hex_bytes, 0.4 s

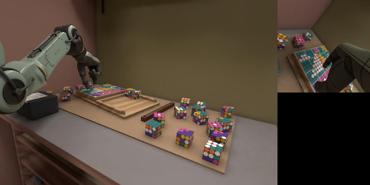R -229 198 805, 15 99 6, 25 -10 96, 30, tips 19 22 149, 20 90 150, 8 53 89, -13 49 80. Base. Camera 296, 1 28 96, 100 -4 0

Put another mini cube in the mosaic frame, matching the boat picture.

AF66CA77E8F5866BA3BEF800800800800800800800800800800800800800800800
